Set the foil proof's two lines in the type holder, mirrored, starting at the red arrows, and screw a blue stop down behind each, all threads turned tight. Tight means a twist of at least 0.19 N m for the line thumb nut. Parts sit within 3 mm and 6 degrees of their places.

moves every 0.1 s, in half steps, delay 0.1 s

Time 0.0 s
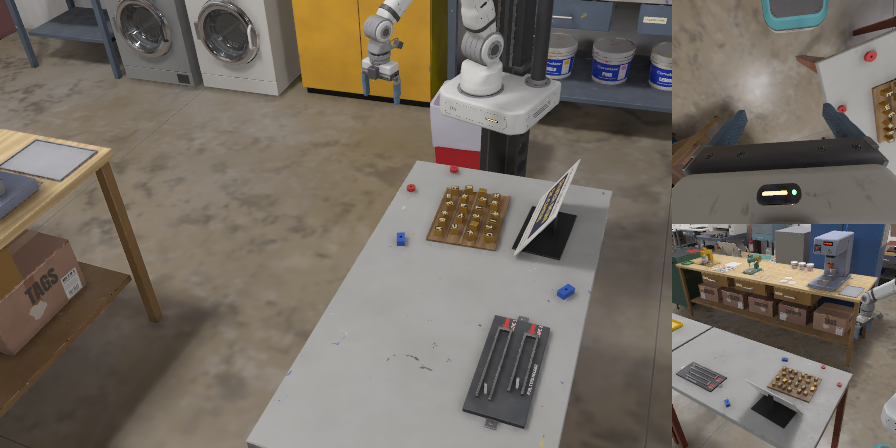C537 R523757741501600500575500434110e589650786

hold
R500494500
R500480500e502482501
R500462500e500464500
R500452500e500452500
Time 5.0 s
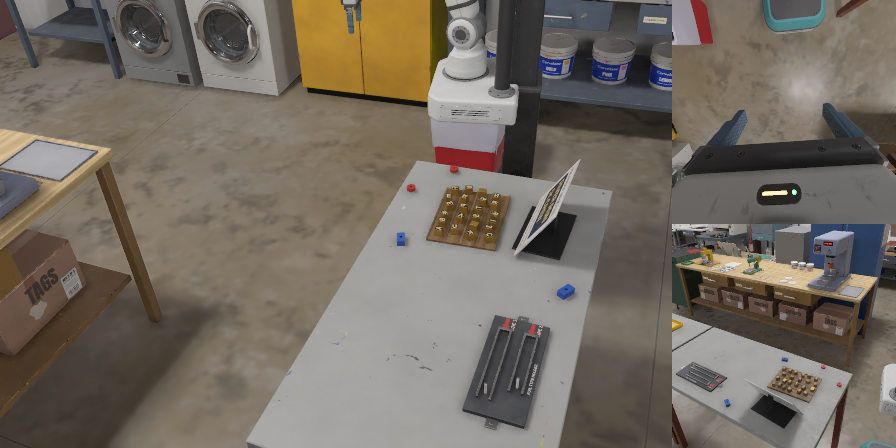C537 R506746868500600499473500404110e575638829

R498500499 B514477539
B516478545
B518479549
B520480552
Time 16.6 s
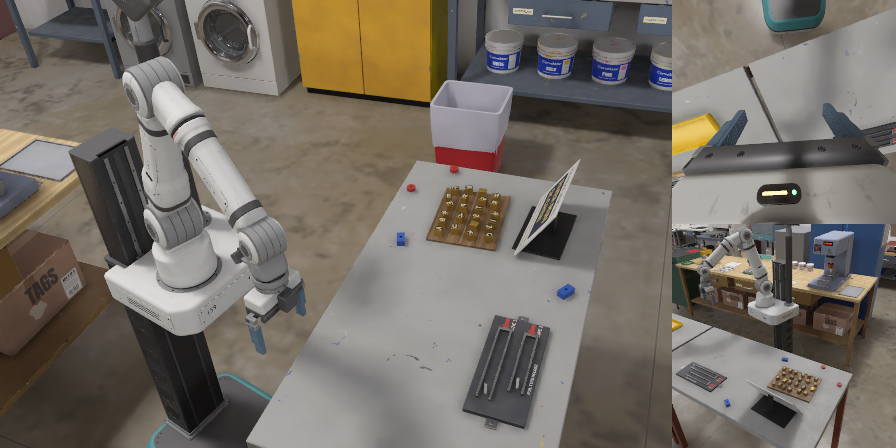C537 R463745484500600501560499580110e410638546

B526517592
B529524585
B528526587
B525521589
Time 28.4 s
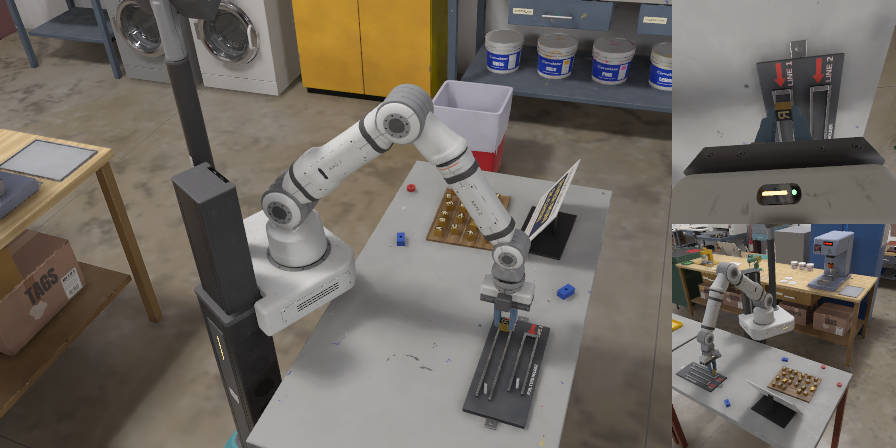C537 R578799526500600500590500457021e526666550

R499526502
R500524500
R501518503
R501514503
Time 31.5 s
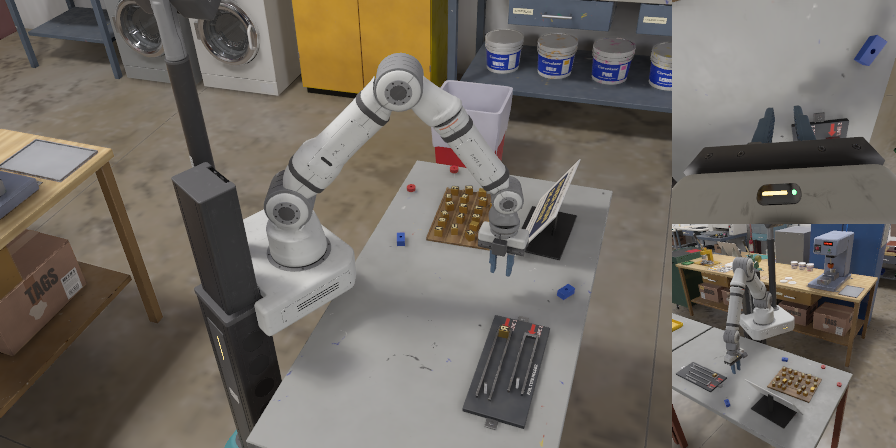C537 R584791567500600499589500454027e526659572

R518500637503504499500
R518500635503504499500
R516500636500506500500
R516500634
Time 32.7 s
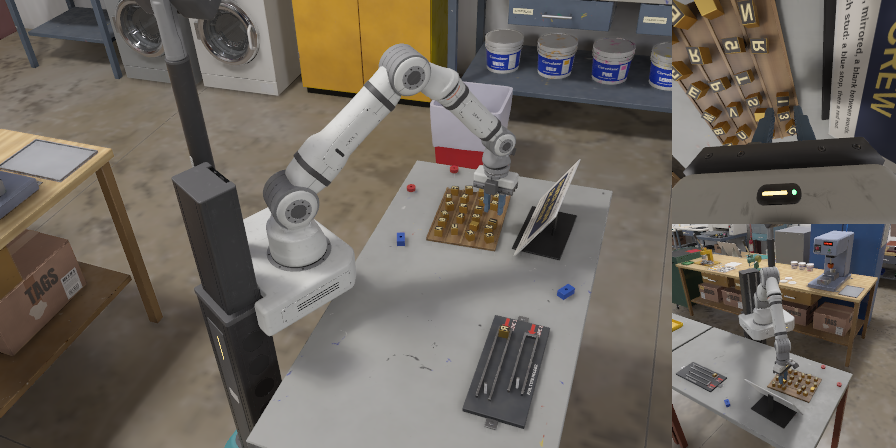C537 R592796631499600500585500448027e531670608

R500514500
R501506498
hold
hold
R498500499
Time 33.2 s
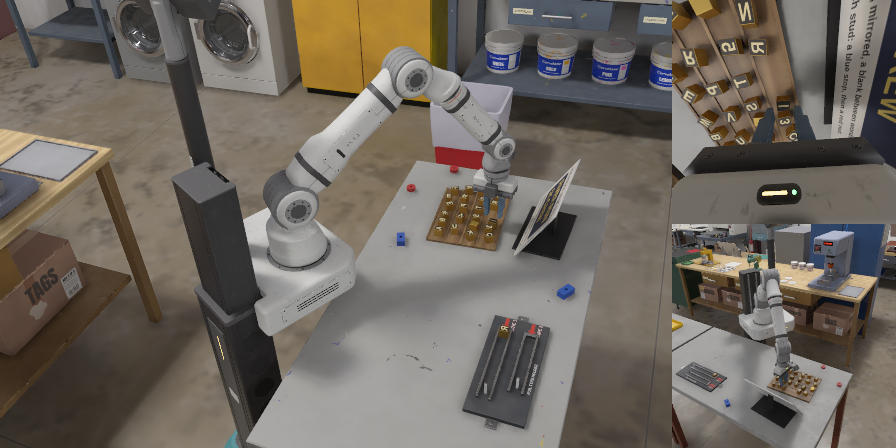C537 R593799631500600500585500448027e533672609

hold
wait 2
R500504500
R500510500
R500522500
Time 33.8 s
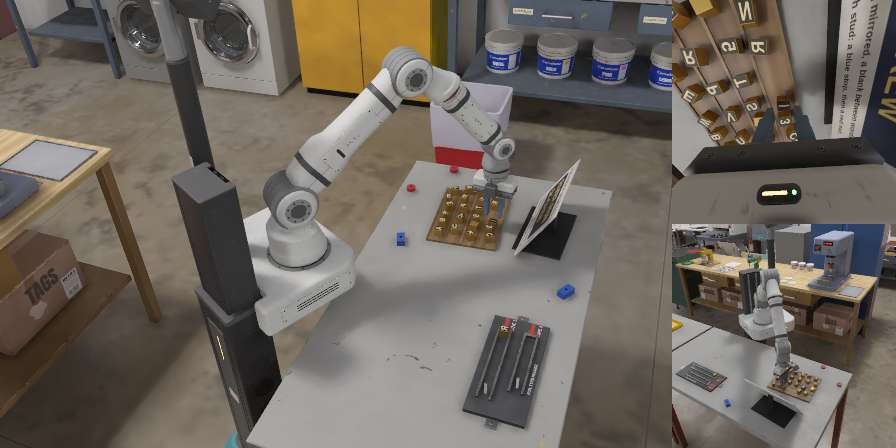C537 R592799631500600500585500448027e533672609

R500530500
R500530500
R500524500
R500514500
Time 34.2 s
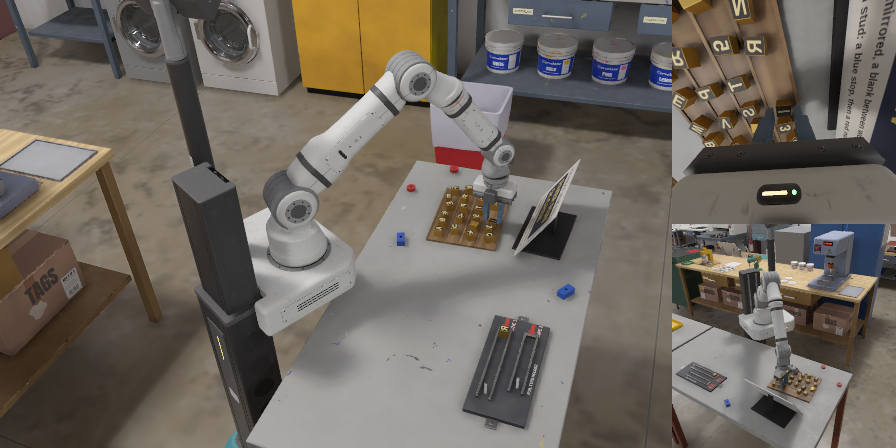C537 R592804632499600500585500448027e535675610

R498508499
hold
hold
R500500500500500500484
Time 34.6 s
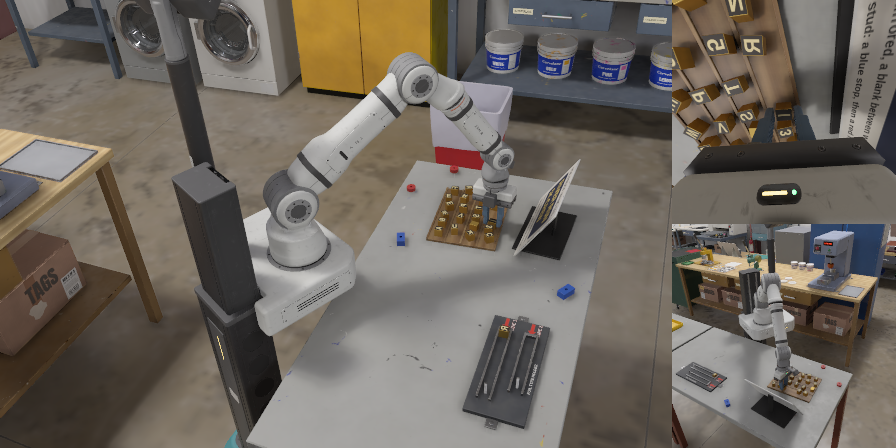C537 R592806631500600500585500448027e536676610

hold
hold
hold
hold
hold
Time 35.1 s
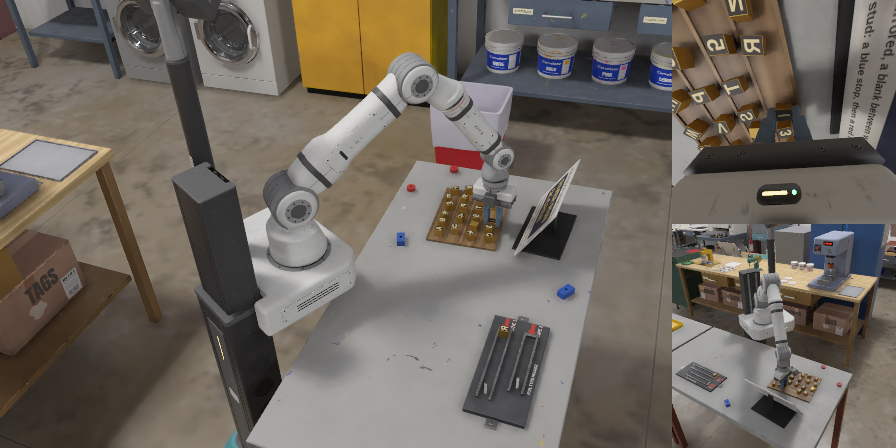C537 R592807632500600500585500448021e536676610

R500490500
R501478498
R500454494
R497434484
R493424458
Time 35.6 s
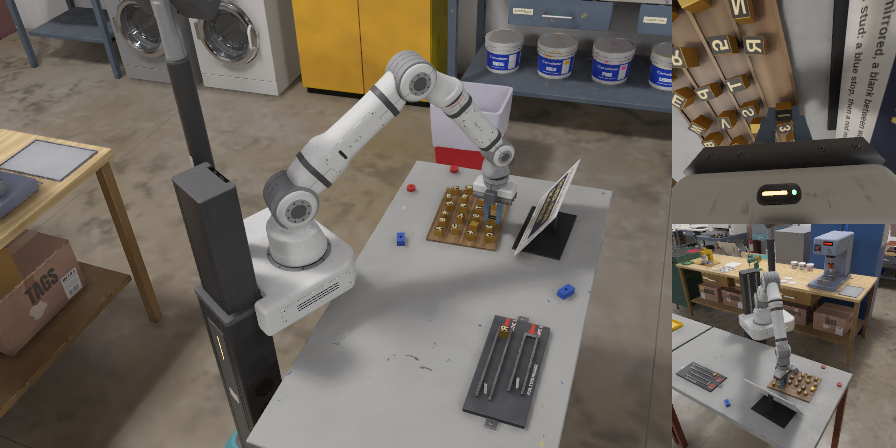C537 R592802631500600500585500448021e534674609

R487432424500498500500
R486454392500496500500
R483474374
R482490365498496499500
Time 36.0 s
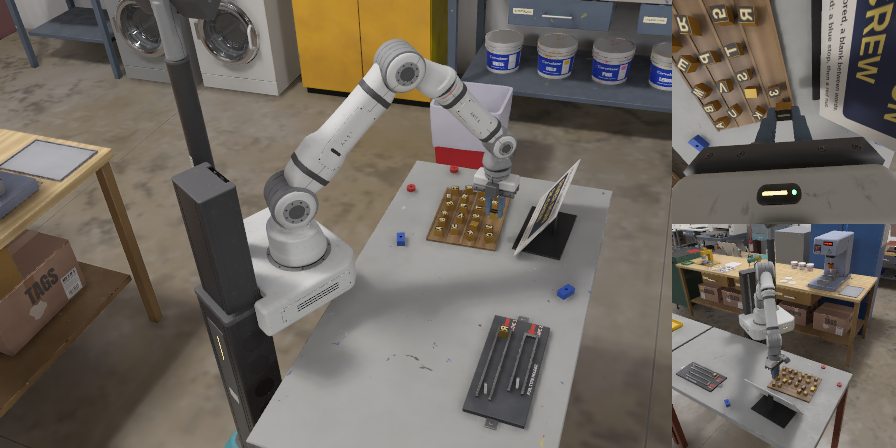C537 R590789617500600500586500449021e527663600

R481496363498496499500
R481500363497496501500
R482500363499496502500
R482500363500496500500
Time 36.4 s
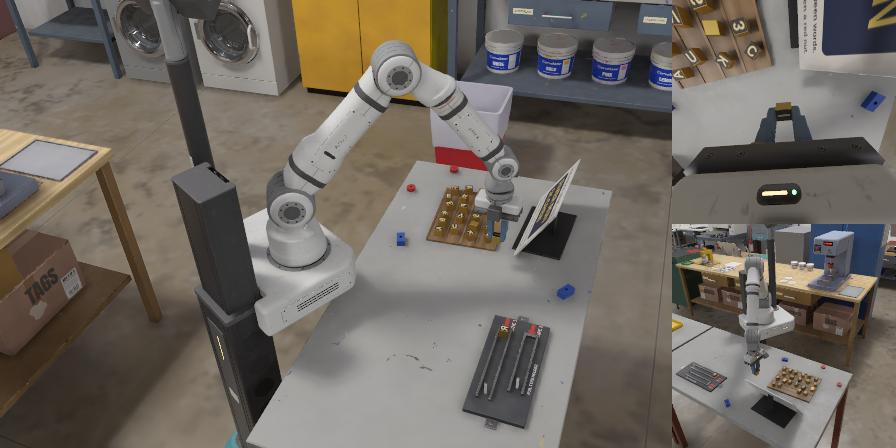C537 R586788589500600500587500451021e525658586

R482500363498496499500
R481500363498496499500
R482500363497496501500
R482500365499496502500
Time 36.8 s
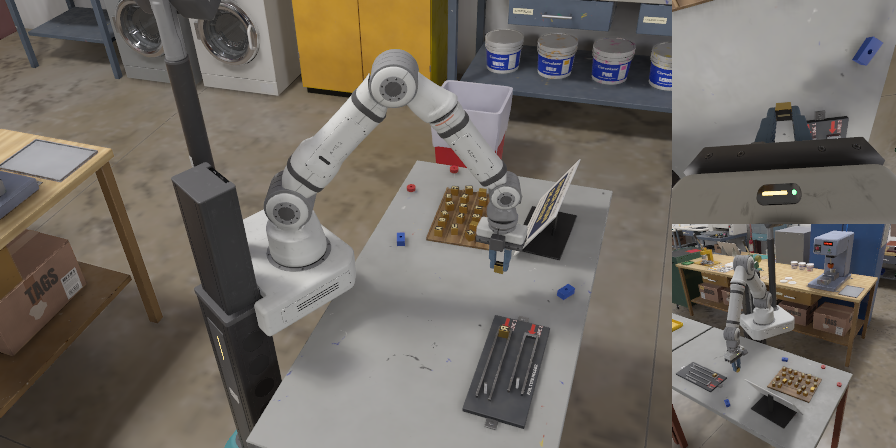C537 R582788561500600500589500454021e523657571

R482502370500496500500
R483510380498496499500
R487518399498496499500
R491526425
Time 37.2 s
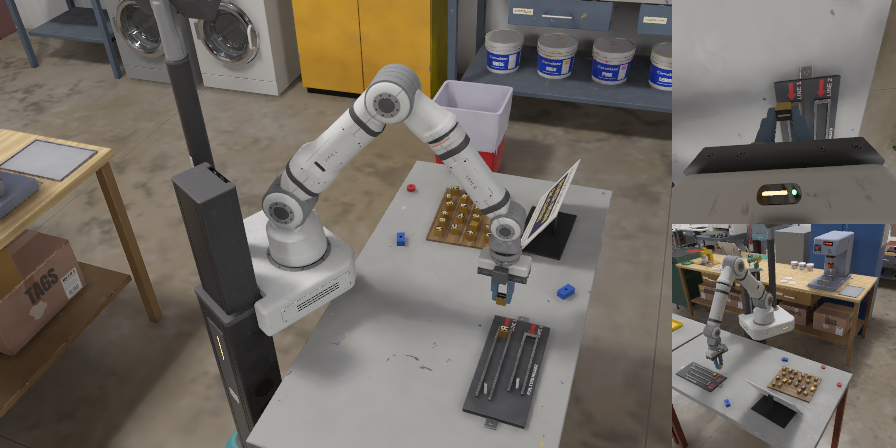C537 R578789535500600500590500457021e521659557

R496534450
R496536473
R499536489
R501532498
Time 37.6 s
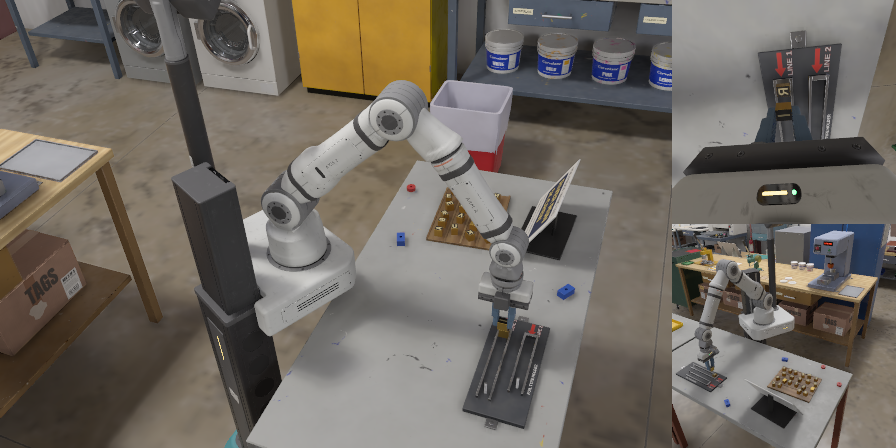C537 R577795523500600500591500458021e524664549

R500526500
R499516502
hold
R500502500
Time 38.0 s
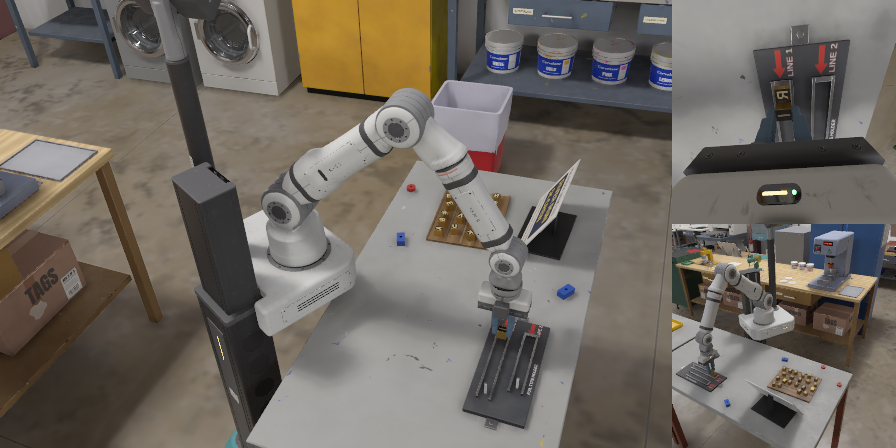C537 R576801522500600500591500458021e526667548

R500500500
hold
hold
hold
R500502500
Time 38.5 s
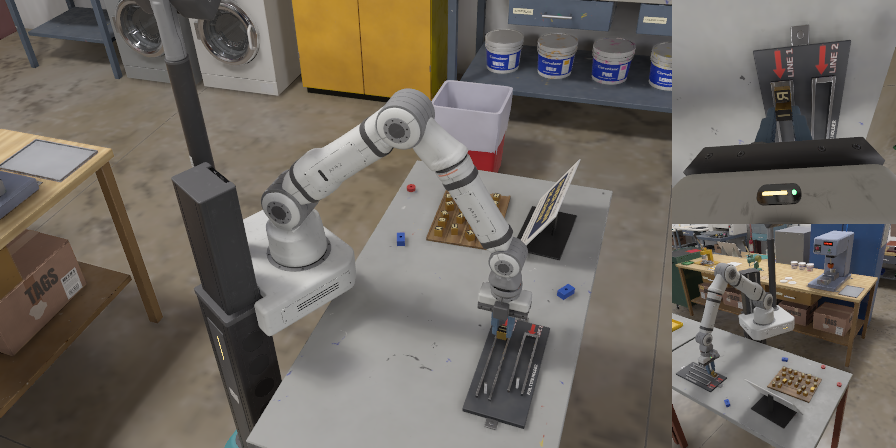C537 R577801523500600500591500458021e526667548

R502506501
R502514501500498500500
R500518500
R499516502
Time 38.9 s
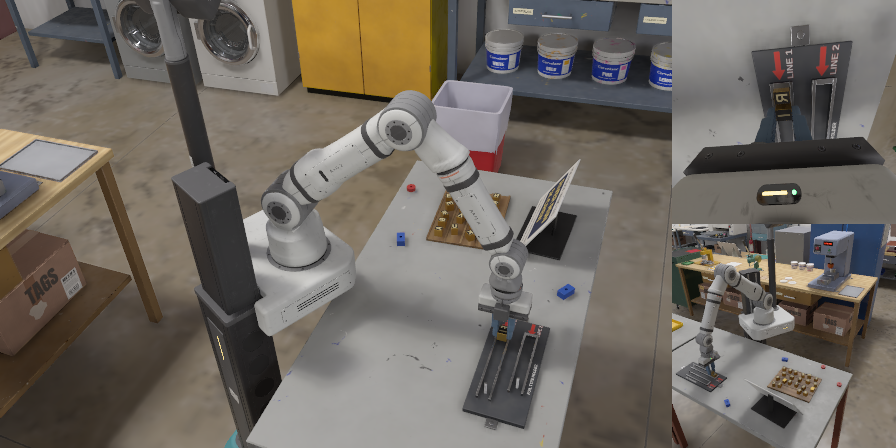C537 R577803523500600500591500458021e527668548

R501512503
R501508503
R501504503
hold
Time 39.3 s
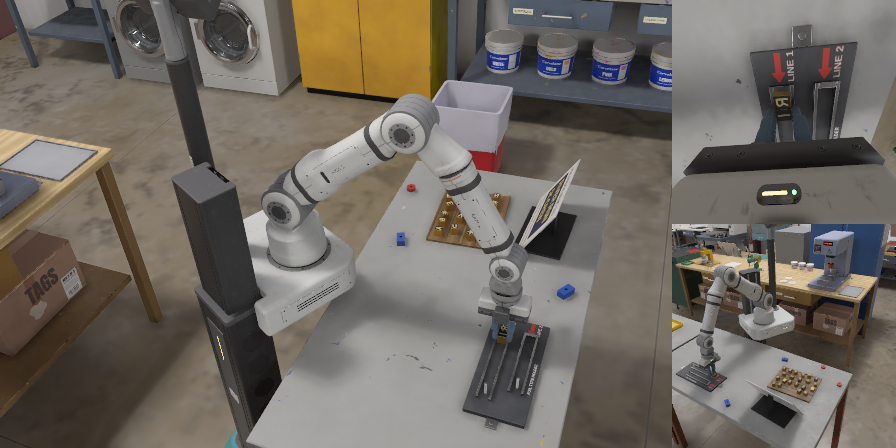C537 R577805523500600500591500458021e529670547

hold
hold
R500502500500500500510
R500502500500500500506
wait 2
